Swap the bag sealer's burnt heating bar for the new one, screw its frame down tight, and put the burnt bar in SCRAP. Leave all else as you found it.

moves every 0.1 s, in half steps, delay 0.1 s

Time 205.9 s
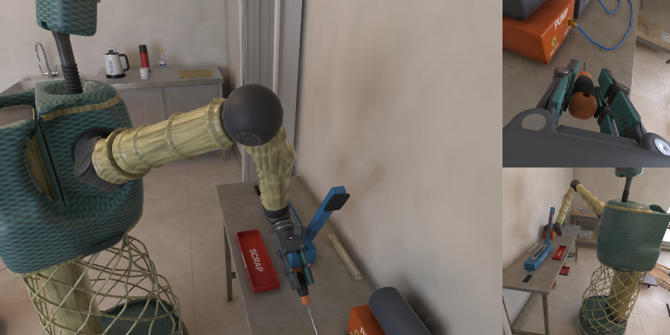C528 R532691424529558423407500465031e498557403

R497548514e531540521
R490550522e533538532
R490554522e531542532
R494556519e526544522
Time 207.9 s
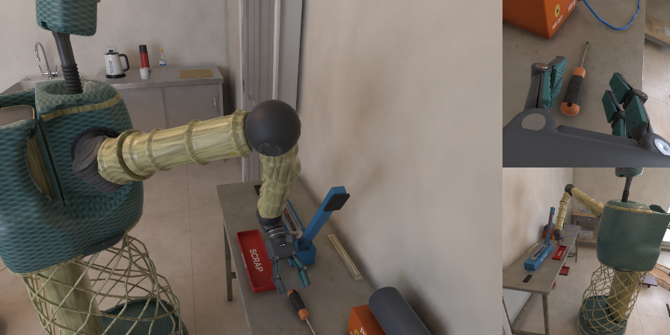C528 R526702436530558424407500464066e508568414

R449460595502502501500e514482560
R463464604508504503500e510484552
R482468608517504506500e504484533
R500472612525506508500e499488515
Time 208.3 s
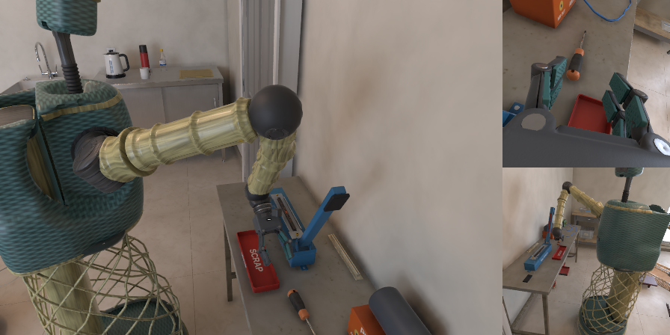C528 R516694457528561426406501466066e510564424

R516474615532506511500e496490501
R527476615537506510500e494496492
R534478613537508510500e499502491
R536480611537508510500e503510499
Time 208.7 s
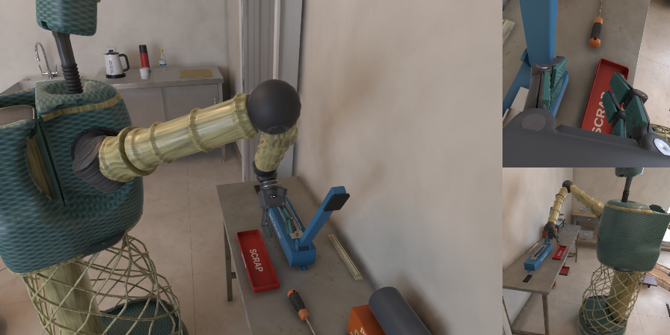C528 R520688481519578441404502470066e509561426

R537482614530506510500e509510518
R536486613521506507500e517514544
R529490607500506500500e527516587
R522496598480506495500e529512634
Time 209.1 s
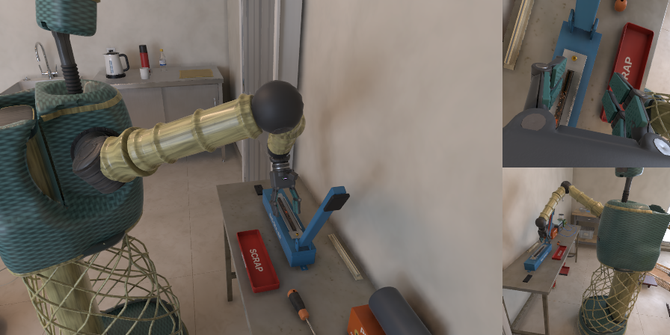C528 R528684505512588455403500476066e511563431

R510504582465504492500e527526651
R501510559453502490500e520540653
R497510541451500488500e505528654
R496508530459498490500e488502642
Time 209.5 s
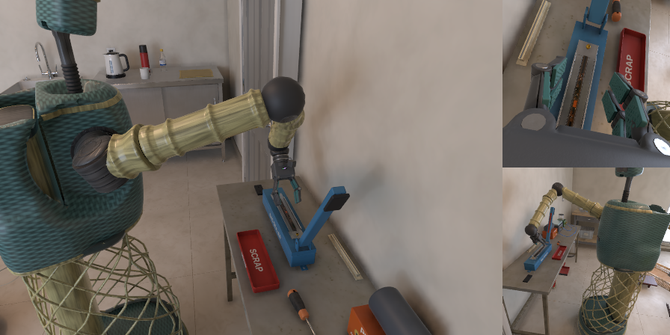C528 R530686521515571431402500479066e517568462

R494504523473498493500e480488609
Re486490554
hold
R501500496500500500500
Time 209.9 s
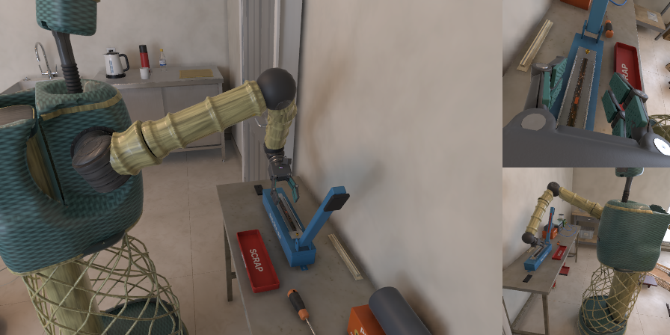C528 R529686525518557420403500478066e514568484

hold
R499502504500500500497
R499510502
R501524498
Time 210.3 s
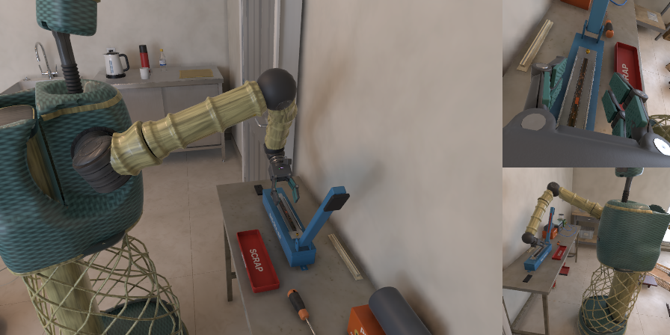C528 R529687525518557420403500478063e514568485

R503538499
R502542501e509532510
R500536500e508530507
R500526500e504520506
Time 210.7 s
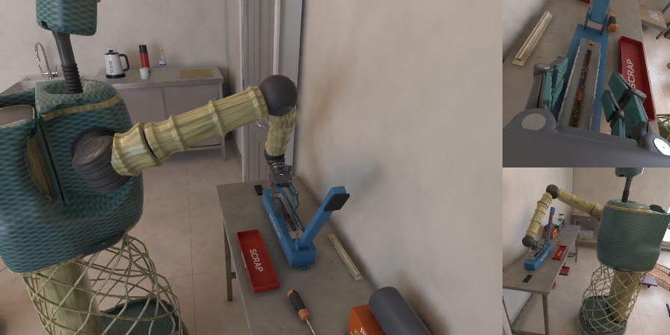C528 R530695525518557420403500478063e515573487

R498516499
R499506502
hold
R499500502
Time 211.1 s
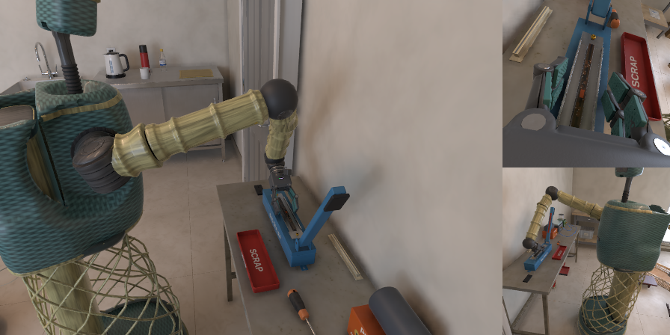C528 R530698525518557420403500478063e516576488

R498500499500500500460
R498500499500500500460
R500498500500500500460
R499498502500500500490
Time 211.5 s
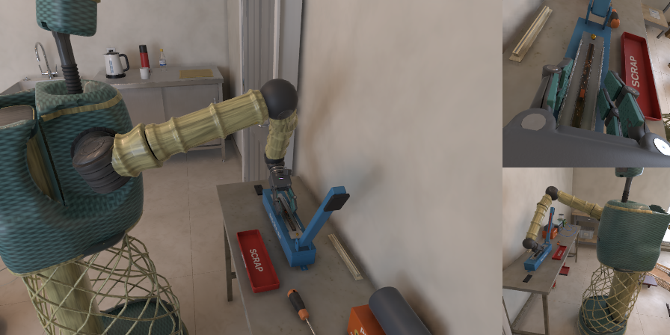C528 R530698525518557420403500478049e516576488

R499500502500500500490
R500500500500500500490
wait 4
R498496499
R498490499
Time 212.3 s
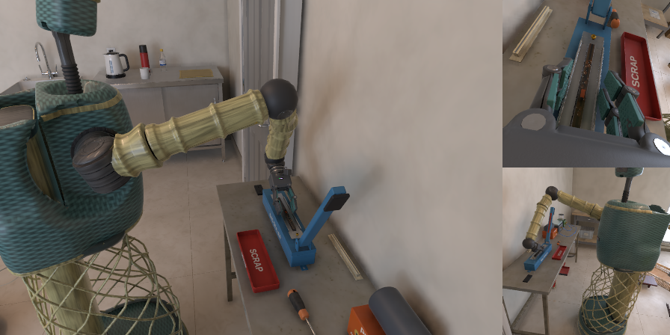C528 R530698525518557420403500478049e516576488

R500486500
R500484500
R499480502
R499480502
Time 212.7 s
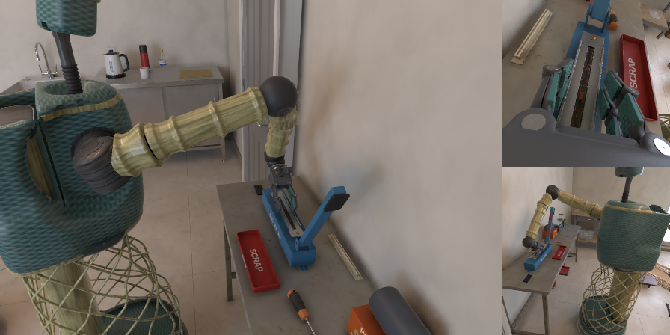C528 R530695525518558420403500478049e515574488

R499486502
Re502500494
hold
hold
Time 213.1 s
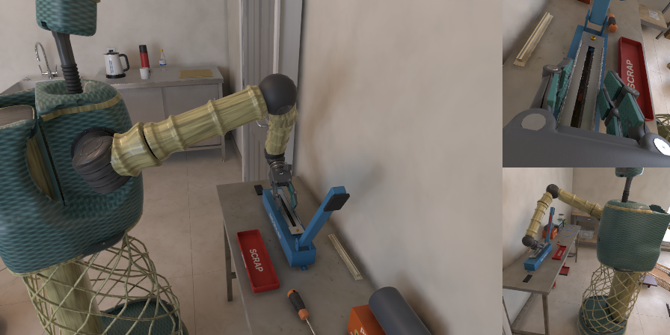C528 R530693525518558420403500478049e515572487

hold
hold
R497488501
R498478506500498500500
R496474530500486500500
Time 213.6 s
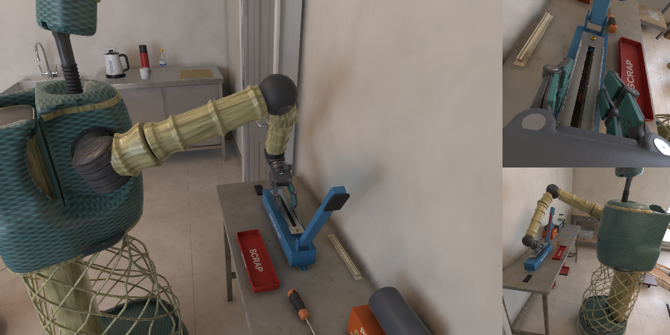C528 R530692525518557420403500478049e515572487

R491478558500472500500e485484539
R487486576498462499500e482490553
R489494583498458499500e478490560
R488500585500458500500e474490563
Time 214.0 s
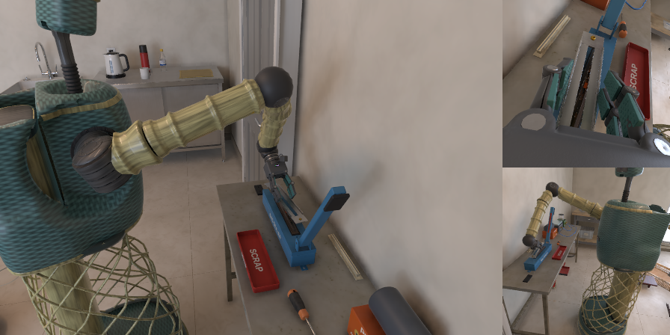C528 R528688536533557425408500460049e512568494

R488500587503458499500e476494557
R488498587501456498500e476492551
R488498587500456500500e474492550
R486504584500458500500e475494549
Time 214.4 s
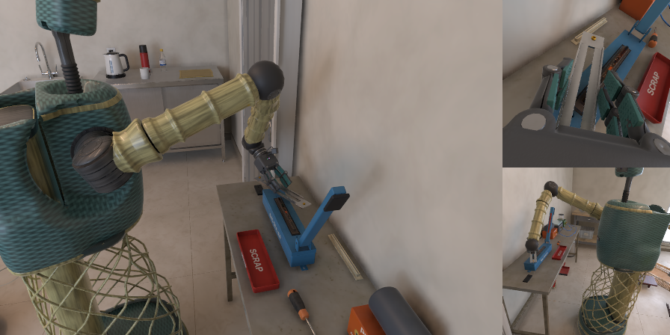C528 R526688555556557439426500433049e506567507

R488510578500462500500e482504540
R494526549502476501500e492518531
R498538518502490501500e499524521
R501540503e504528514
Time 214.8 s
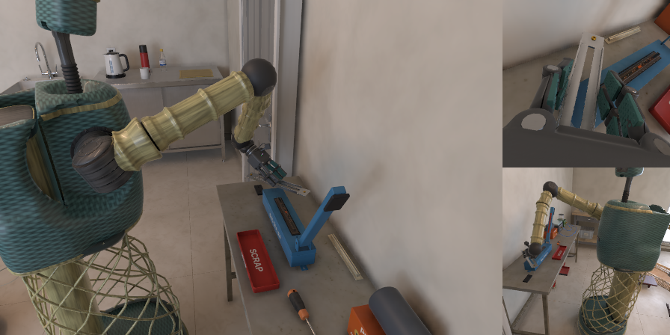C528 R524691571569557456446500416049e502568517

R500534500e502524511
R498522499e502518507
R500512500500500500514
hold
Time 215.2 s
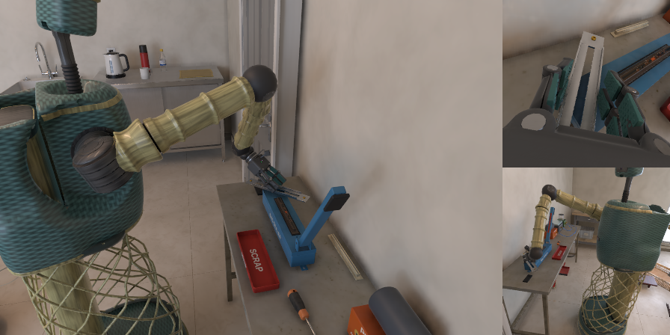C528 R524699571570557457447500415049e503573519

hold
R499498497
hold
hold
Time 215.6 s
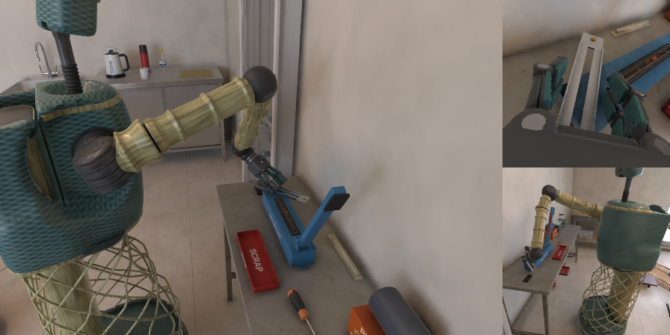C528 R524699571570557457447500415063e503573519

hold
R500484500
R500466494500504500471
R504452463500518500500e508470465
